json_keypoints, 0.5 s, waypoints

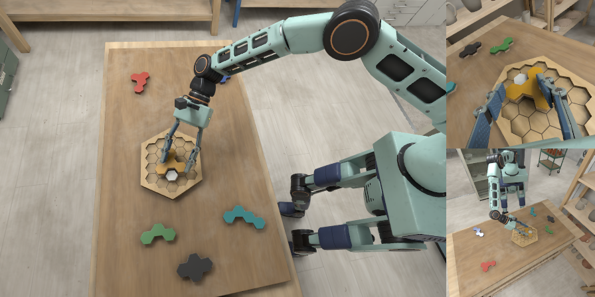R 678 10 71, 21 78 -59, 96 -26 -1, 65. Base. Camera 584 288 719, -5 -47 -88, -99 -11 12
{"arm": {"points": [653.2, -83.3, 141.6, 637.2, 21.7, 71.5, 719.1, -0.7, 70.6]}, "base": [0.0, 0.0, 0.000]}

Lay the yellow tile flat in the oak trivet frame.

{"arm": {"points": [653.2, -83.2, 130.8, 641.8, 20.7, 60.8, 714.3, 0.8, 59.9]}}
